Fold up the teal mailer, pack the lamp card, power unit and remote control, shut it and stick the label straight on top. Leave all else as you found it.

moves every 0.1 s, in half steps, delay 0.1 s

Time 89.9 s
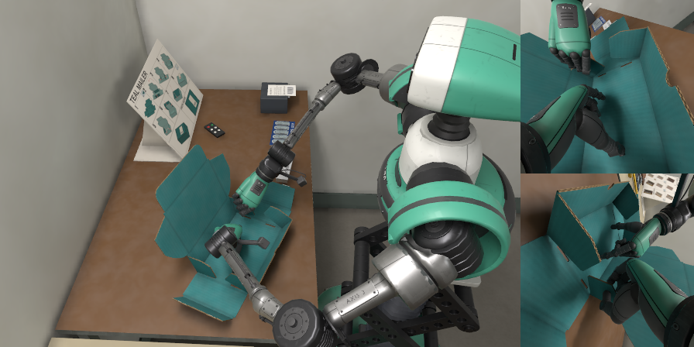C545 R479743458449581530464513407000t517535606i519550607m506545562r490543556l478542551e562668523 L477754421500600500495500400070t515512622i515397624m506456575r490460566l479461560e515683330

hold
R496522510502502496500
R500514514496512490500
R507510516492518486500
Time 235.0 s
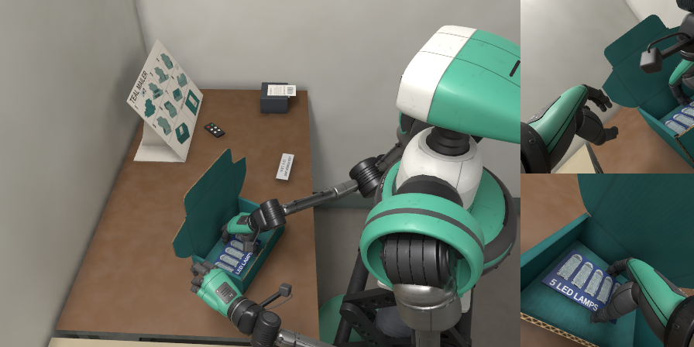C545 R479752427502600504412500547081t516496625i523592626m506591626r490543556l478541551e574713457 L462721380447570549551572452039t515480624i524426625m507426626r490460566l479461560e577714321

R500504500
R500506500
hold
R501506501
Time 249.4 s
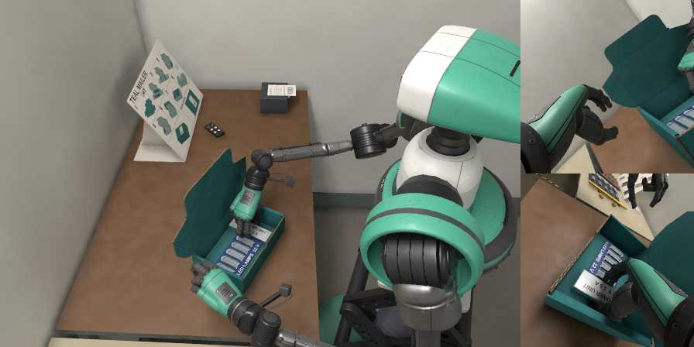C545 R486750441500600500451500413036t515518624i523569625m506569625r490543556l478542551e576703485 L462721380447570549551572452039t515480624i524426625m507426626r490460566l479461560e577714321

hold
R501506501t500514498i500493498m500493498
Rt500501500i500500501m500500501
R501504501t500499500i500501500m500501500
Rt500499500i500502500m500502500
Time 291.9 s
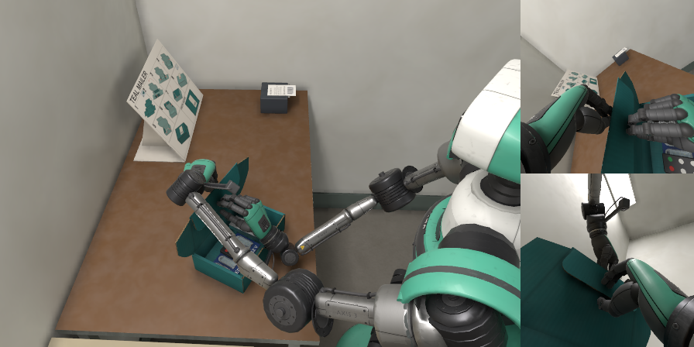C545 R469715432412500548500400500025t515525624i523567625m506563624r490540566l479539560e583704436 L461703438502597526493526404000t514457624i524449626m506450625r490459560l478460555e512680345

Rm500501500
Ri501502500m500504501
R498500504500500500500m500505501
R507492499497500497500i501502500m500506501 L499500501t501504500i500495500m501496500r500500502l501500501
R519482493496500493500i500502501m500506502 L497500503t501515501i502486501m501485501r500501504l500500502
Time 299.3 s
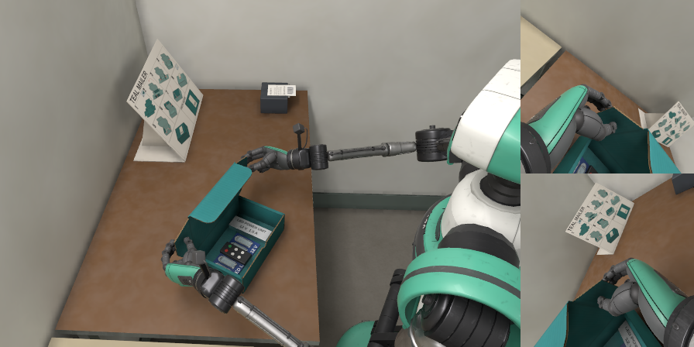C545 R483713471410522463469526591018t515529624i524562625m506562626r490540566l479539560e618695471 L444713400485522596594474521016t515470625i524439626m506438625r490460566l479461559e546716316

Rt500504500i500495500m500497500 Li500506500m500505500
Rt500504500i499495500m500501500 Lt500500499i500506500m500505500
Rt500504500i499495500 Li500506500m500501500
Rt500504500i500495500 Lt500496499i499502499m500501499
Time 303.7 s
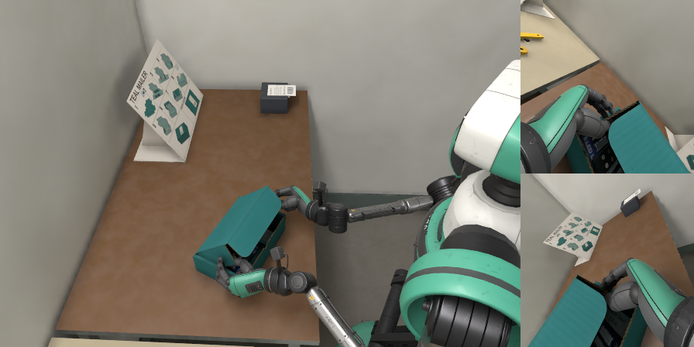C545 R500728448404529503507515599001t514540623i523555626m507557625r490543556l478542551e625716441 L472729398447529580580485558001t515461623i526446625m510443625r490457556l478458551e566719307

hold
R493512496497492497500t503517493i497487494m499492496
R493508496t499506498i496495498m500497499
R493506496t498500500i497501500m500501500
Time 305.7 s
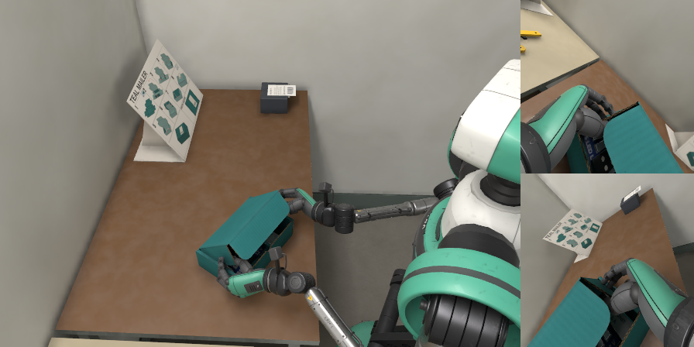C545 R506729445405530499504516599016t516533623i524564625m507563624r490540564l479539558e633716438 L472730399449530581581485556000t514462623i524449624m501446624r490457556l478458551e566719306

R557504487i500501501m500502501
R553504488t499494501l500500502
R534502492 Lt504477491m504515492
Rt500499500
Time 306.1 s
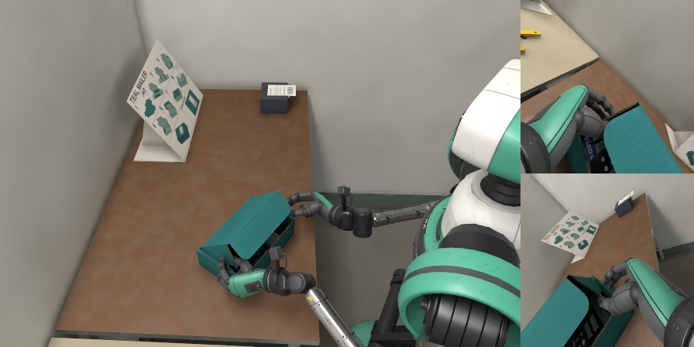C545 R517730443405530499504516599023t515527625i524565626m507565625r490540566l478539559e643714438 L472730399450530581581485556000t515462623i524449624m502446624r490457556l478458551e565719306

Rt500501500
Lt501477490i496511495m501514492
hold
hold
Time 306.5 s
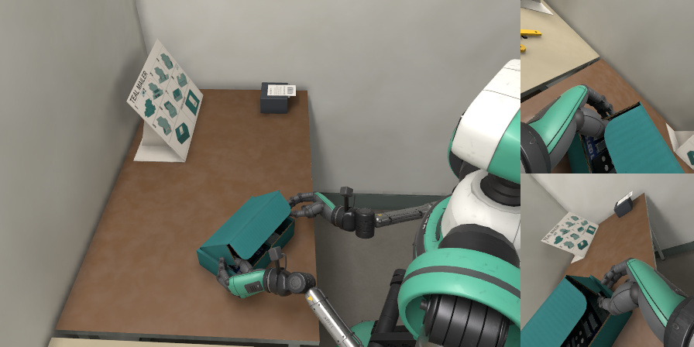C545 R517730443405530499504516599023t515528625i524565626m507565625r490540566l478539559e643714438 L472730399450530581581484556000t515462623i524449624m506446623r490457556l478458551e565719306

R505482509507490490500t500496500i500505500m500505500
R508462517516480482500t500490500i500510500m500510500e510472560
R511452523522474479500t500485500i500515500m500515500e511462578 Lm499512493
R511452523523472478500e508456578
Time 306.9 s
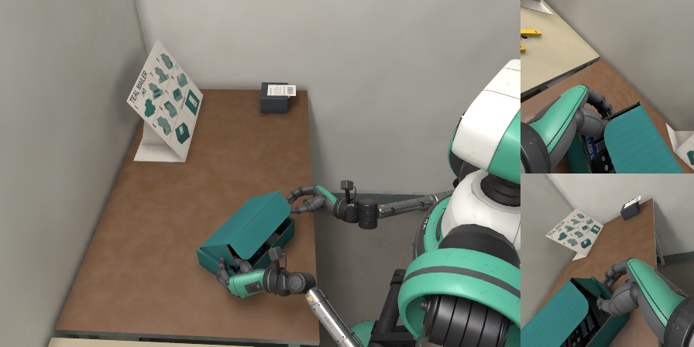C545 R518724445409540492494507600040t515519625i524575626m507575626r490540566l478539559e644710447 L472730399450530581581484556000t515462623i523449624m506447623r490457556l478458551e565719306

R512454521523472478500e507452577
R509450521523474478500e503446575
R508454520522474476500
R508454517520474478500
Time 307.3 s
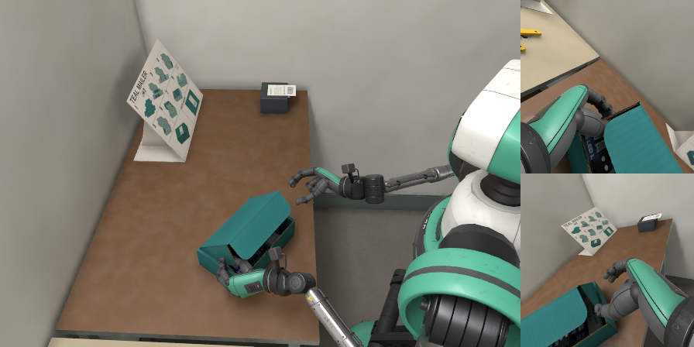C545 R521715449419556483476493597054t515512625i524581626m507581625r490540566l478539559e645699462 L472730399450530581581484556000t515462623i523449624m507447623r490457556l478458551e565719306

R503458511522474479500
R496462504522474479500
R487466495523472478500
R482470487522472476500
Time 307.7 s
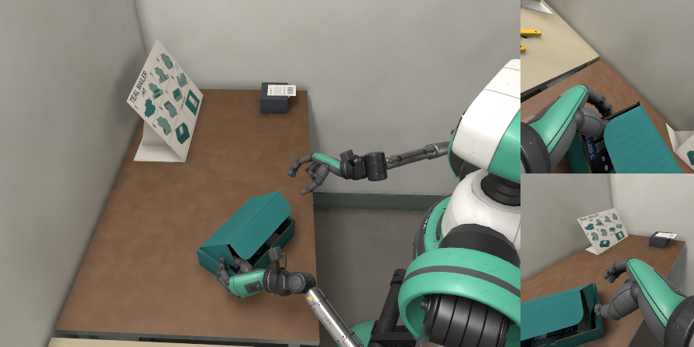C545 R521708450432570479457484589054t515512625i524581626m507581625r490540566l478539559e642690472 L472730399450530581581484556000t515462623i523449624m507447623r490457556l478458551e565719306

R475474477522474476500
R469476471523474478500
R465480470523472478500
R464480468522472479500
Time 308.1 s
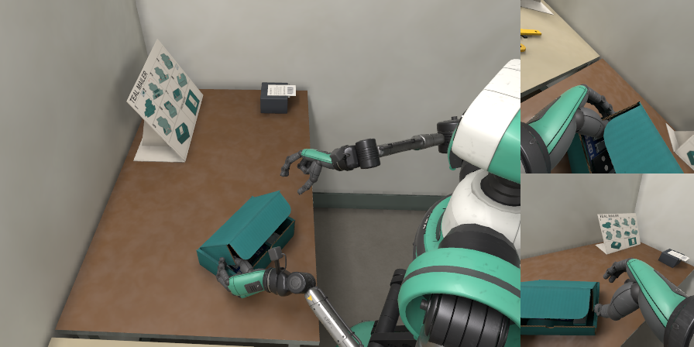C545 R516703445449584480438480576054t515512625i524581626m507581625r490540566l478539559e629690475 L472730399450530581581484556000t515462623i523449624m507447623r490457556l478458551e565719306

R464482465523472478500
R461482462523472478500
R458488462523474481500
R458496462523476484500e421490490
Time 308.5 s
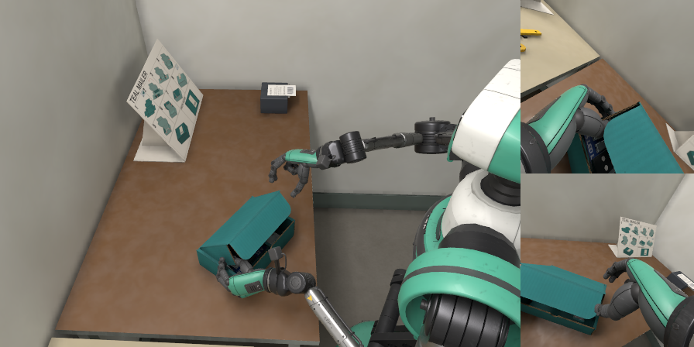C545 R508701438466593486422480559054t515512625i524581626m507581625r490540566l478539559e613690474 L472730399450530581581484556000t515462623i523449624m507447623r490457556l478458551e565719306

R458504462521478488500
R456510462521482493500
R451518458521482496500
R449522455521482496500
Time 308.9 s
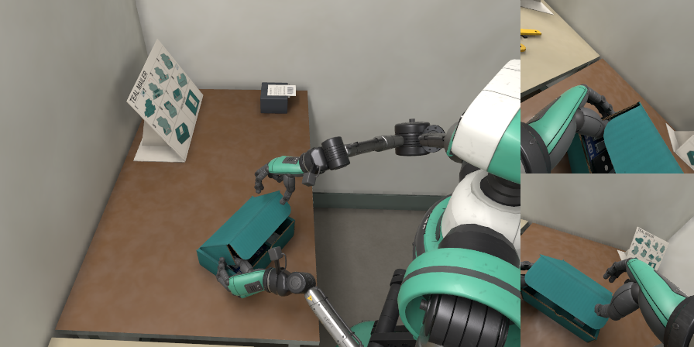C545 R500703431474596497413478544054t515512625i524581626m507581625r490540566l478539559e599689470 L472730399450530581581484556000t515462623i523449624m507447623r490457556l478458551e565719306

R449524455521482496500
R453524459521484496500
R467524477510490490500
R480522491500496483500
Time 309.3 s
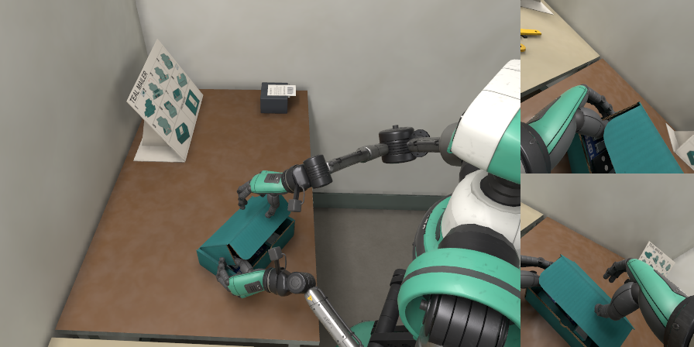C545 R490708424479597507408477532054t515512625i524581626m507581625r490540566l478539559e588689464 L472730399450530581581484556000t515462623i523449624m507447623r490457556l478458551e565719306

R490522501493498479500 Li497510496m498511494
R491518503492498480500
R494512503496500487500
R499506501
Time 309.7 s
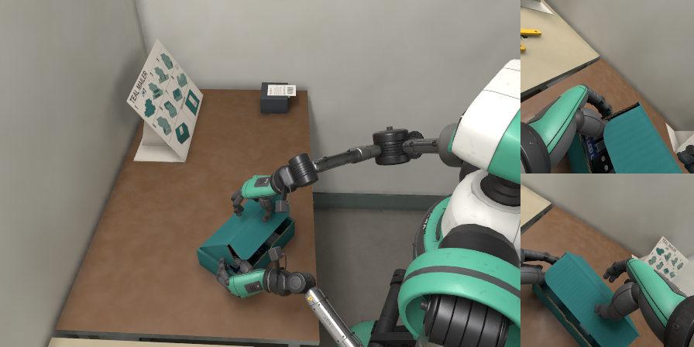C545 R489711424492600503406491532054t515512625i524581626m507581625r490540566l478539559e584688462 L472730399450530581581484556000t515461623i522449625m507447623r490457556l478458551e565719306

R500502500500500500500
R500502500t500501499
Lt501483493i499508496m498509495
R506504497500506500500 Lt500494498i500503499m499503499
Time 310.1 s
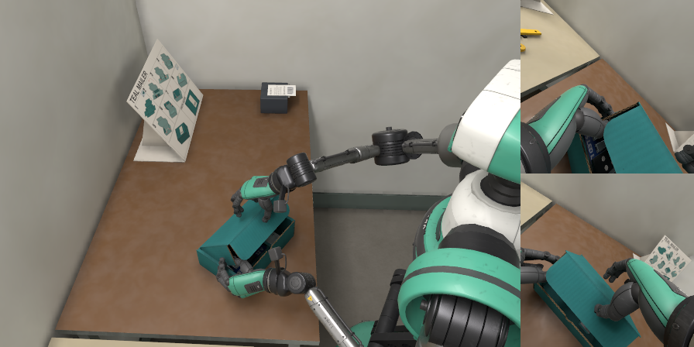C545 R489712424492600503406491532054t515512624i524581626m507581625r490540566l478539559e584688462 L472730399450530581581484556000t514462623i522449625m507447623r490457556l478458551e565719306

R510504496500512500500 Lt500501500i500499500m501500500
R513504493500514500500 L500504503t500501500i500498500m501499500
R514504495500514500500e500502497 L500504503t500501500i500498500m501498500
R516504493500514500500e500502497 Lt500502500i500498500m500497500
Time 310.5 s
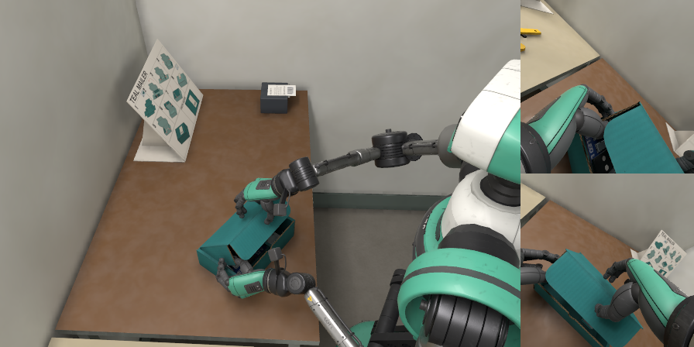C545 R492713423492600503409491540053t515513624i524581626m507581625r490540566l478539559e585689461 L472731399450530581581484556003t515464624i523446625m507445623r490457556l478458551e565719306

R514502495500512500500 L500502500t500506500i499492500m500493500r500501501l500501501
R509504495500508500500 L500502500t500510500i500487500m500488501r500501502l501503503
L501502499r500502506l500501505
R501502499 L513502490t500505501i501493501m499494502r500501504l501503506
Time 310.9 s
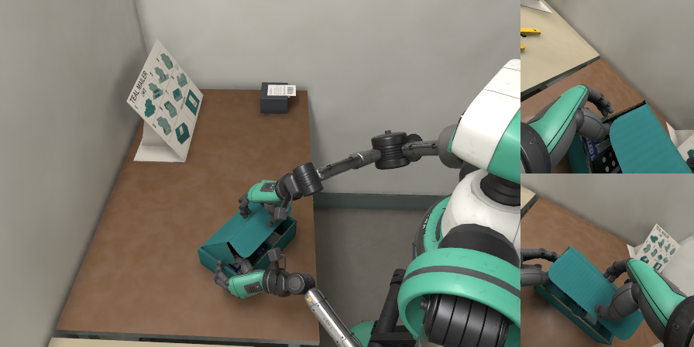C545 R493713422492600504411491546055t515513624i524583626m507581625r490540566l478539559e584690460 L472731399451531581582484555023t514472624i523435625m507434624r490459558l479460553e565719306

Ri500497500 L524504479m499498501r500501507l500501508
Ri500496499 L533504471l500501507
L533500468r500501503l500500503
Rt500500501 L532500467r500500502l500499500
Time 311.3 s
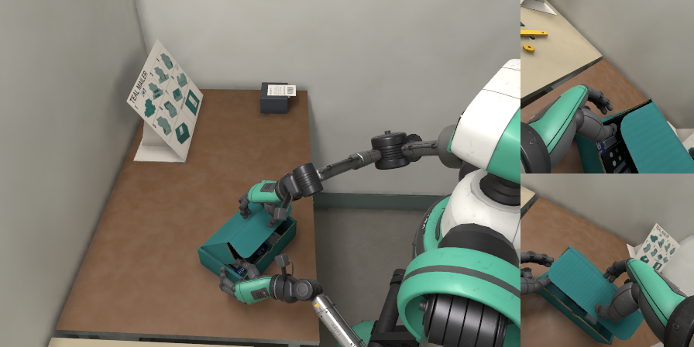C545 R493713422492600504411491545054t515513624i524581625m507581625r490540566l478539559e584690460 L478732394451531582582483555027t514474625i523432626m506432625r490460565l478461561e571718301

L529500464e528488462
Ri500497500 L528498460e526486458
L525498459e525484459
L516500473e517490475
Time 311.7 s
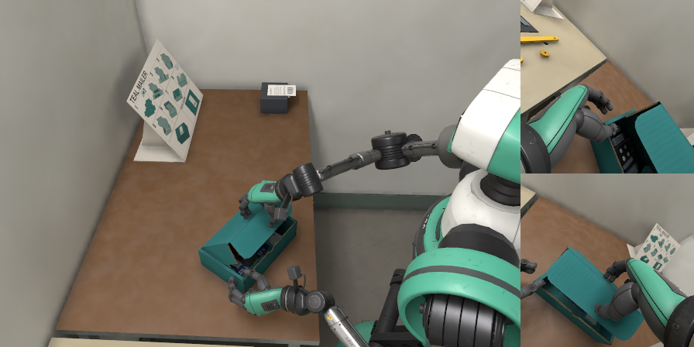C545 R493713422492600504411491545054t515512625i524581625m507581625r490540566l478539559e584690460 L484732386451530582582483555027t514474625i523433626m506432625r490460566l478461560e577715292

L507500490e507496490
Le501500499
hold
L497498500499502501500t501496500i500503500m500503500
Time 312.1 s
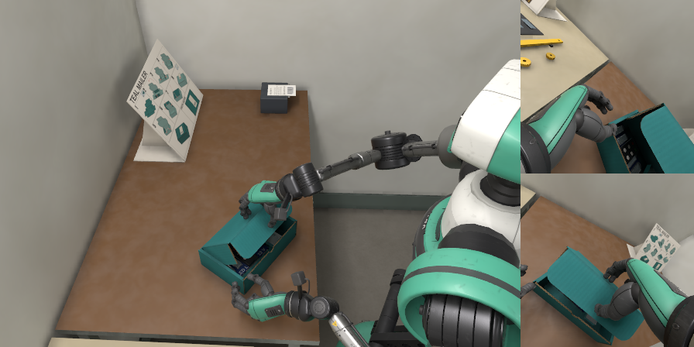C545 R493713422492600504411491545054t515512625i524581625m507581625r490540566l478539559e584690460 L485732384451530582582483555027t514474625i523433626m506432625r490460566l478461560e578715291

Ri500498501 L486490497493512510500t501494500i500506500m500505500
L473482495488522517500t500494500m500505500
Rt500500499 L463476494485528522500t500495500i500506500m500505500
Ri499498500 L461476494485530522500t500495500i500506500m500505500
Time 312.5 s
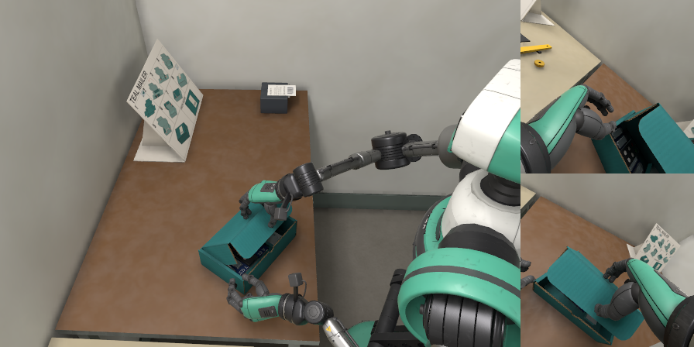C545 R493713422492600504411491545054t515512625i524581626m507581625r490540566l478539559e584690460 L481729384459531585589496545015t515468625i523439626m506438625r490460566l478461560e570712285

L462476495485532522500t500495500i500506500m500505500e429466449
L463474496485532522500t500495500i500506500m500505500e427460453
L463474496485530522500t500495500i500506500m500505500
L463474496485530522500t500495500i500506500m500505500
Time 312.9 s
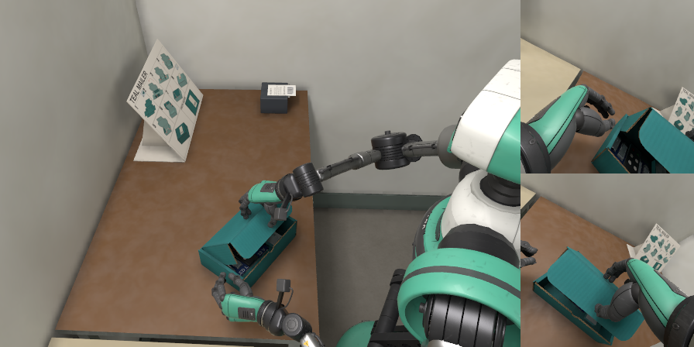C545 R493713422492600504411491545054t515512624i523581626m507581625r490540566l478539559e584690460 L474724384473535590596514524002t515462625i523446626m506444625r490460566l478461560e556705277

L465476495484530521500t500495500m500505500
Rt500500501 L465474495484530521500t500493498i499505499m500503499r500500499l501500499
Ri500499499 L465474498485532522500t502480492i498510496m499508495r500500498l501500498
L465474501485532522500m499508495r500500497l501500497
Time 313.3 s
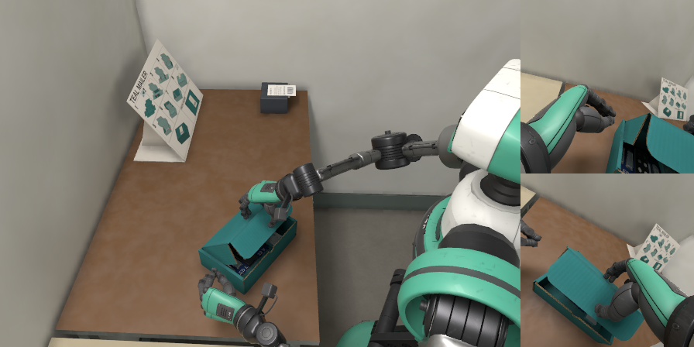C545 R493713422492600504411491545054t515512625i523581626m507581625r490540566l478539559e584690460 L467720383487542590595530500000t515457624i523450625m506449625r490460565l479461559e544697272

L467476504485532522500t502487495i498506497m500505497r500500497
L472478508485530522500t501496499i499500500m500501500r500500497l501500497
L477482514485530522500t501498499i500498500m500500501r500500497
Rt500500499 L481484518483530522500l500500498
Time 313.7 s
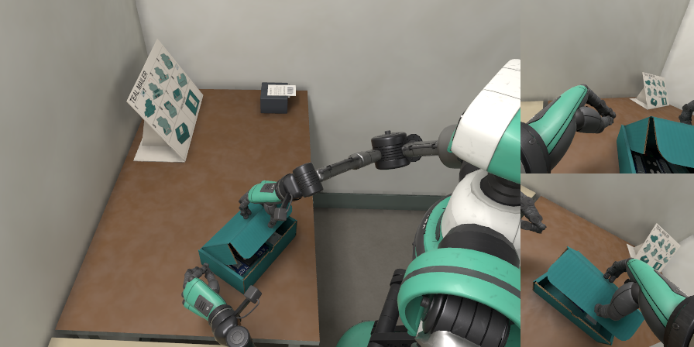C545 R493713422492600504411491545054t515512625i523581625m507581625r490540566l478539559e584690460 L461716385499550587587544476000t514458624i523451625m506449625r490460562l479461556e534691273

Ri501499500 L484486521483530522500i501499500r500499499l500499499
L488488525485530522500r500499500
L492492532487530521500l500500501
L498494538484530521500t500496499r500500501e464496537
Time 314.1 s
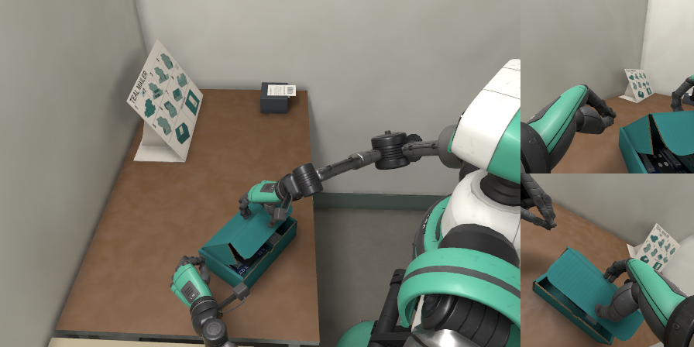C545 R493713422492600504411491545054t515512624i524581625m507581625r490540566l478539559e584690460 L459715389509559580571552453000t514458624i524452625m506449625r490459561l479460555e525687278

Rt500500501i500499501 L501494541484530521500e464498540
L502496542484530521500r500500501
L503498544485530522500t500497499
Ri499499500 L503498547485532522500r500500501l500500501
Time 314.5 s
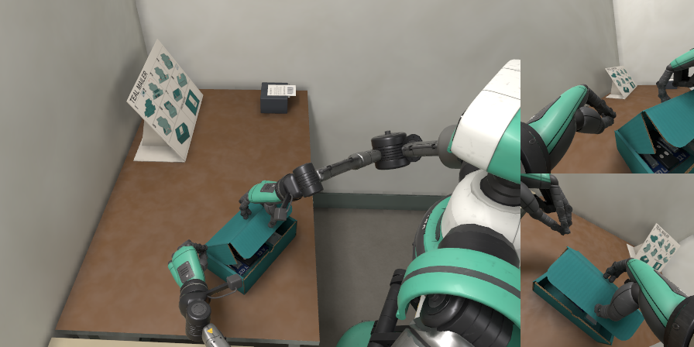C545 R494713422492600504411491545054t515512625i524581626m507581625r490540566l478539559e584690460 L459714397515570570551556434000t514458624i524452625m506449625r490459562l478460556e518686287

L503498547485532522500
L502498545484530524500
L503498544484530524500l501500500
L505498545484530521500
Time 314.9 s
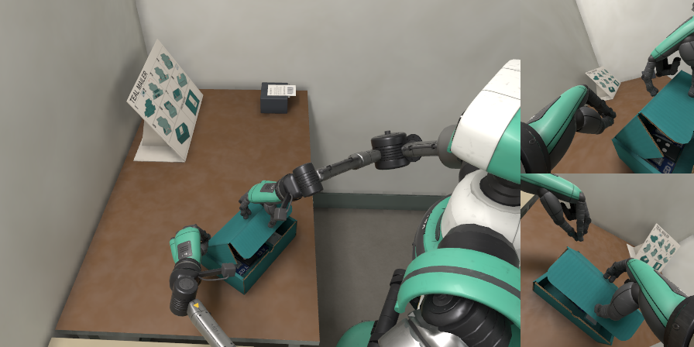C545 R493713422492600504411491545054t515512625i523581626m507581625r490540566l478539559e584690460 L460715406518579559525554420000t514459624i524452625m506449625r490459563l478460557e512685298

L505498545484530521500
L506498547485530522500
L506498547485530522500
L506500544485530522500
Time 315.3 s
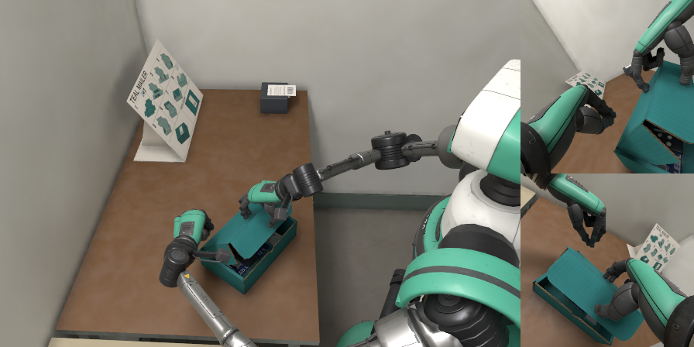C545 R493713422492600504411491545054t515512625i523581626m507581625r490540566l478539559e584690460 L461715415516587546499547412000t514459624i524452625m506449625r490459563l479460557e507681312

L508502543485528522500
Rt500500499i500499499 L509504541485526519500
L513510537488522517500
L518516530491516511500
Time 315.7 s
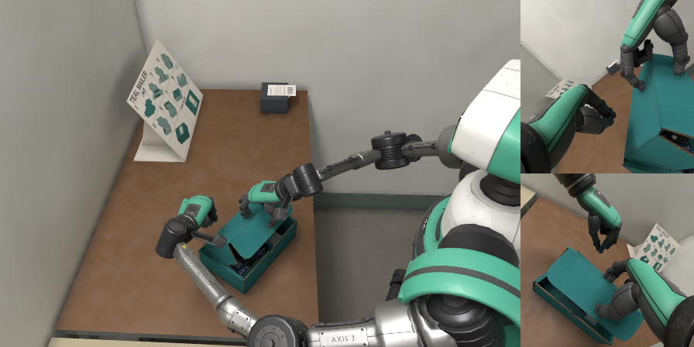C545 R493713422492600504411491545054t515512624i524581625m507581625r490540566l478539559e584690460 L462717423512593535476537410000t514459624i524452625m506449625r490459563l479460557e504676325

L522526520496508507500
L527530513
L529536511
Rt500500501i500499501 L527532510
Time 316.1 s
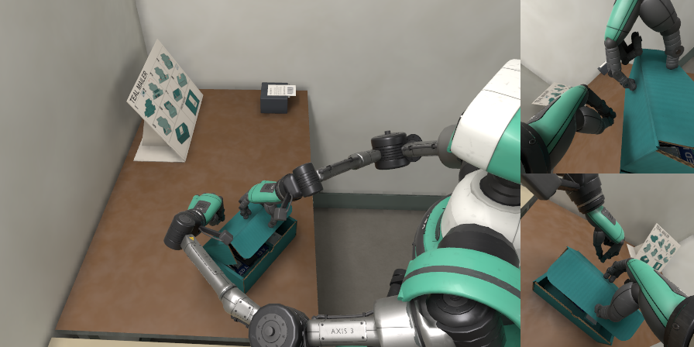C545 R493713422492600504411491545054t515512624i524581625m507581625r490540566l478539559e584690460 L468723426510594533472534410000t514459624i524452625m506449625r490459563l479460557e506678327

L518522507
hold
hold
hold
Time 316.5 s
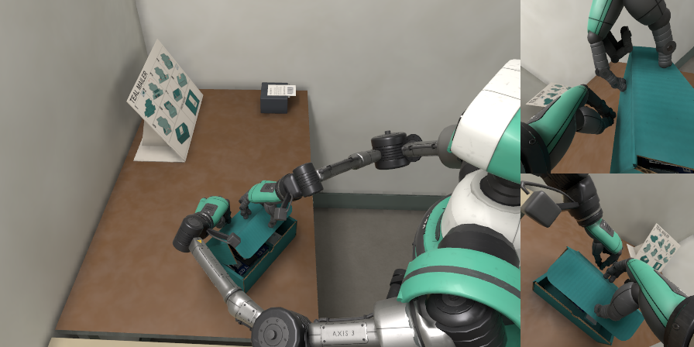C545 R493713422492600504411491545055t515512625i524581626m507581625r490540566l478539559e584690460 L470726427510594533472534410000t514459624i524452625m506449625r490459563l479460557e506680326

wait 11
Ri501498500
Ri501498499
hold
hold
Ri499499500
Rt500501499
hold
hold
hold
hold
hold
hold
Ri500498501
hold
hold
hold
hold
hold
hold
hold
Ri500499500
Ri500499499 Lt501496499
hold
hold
hold
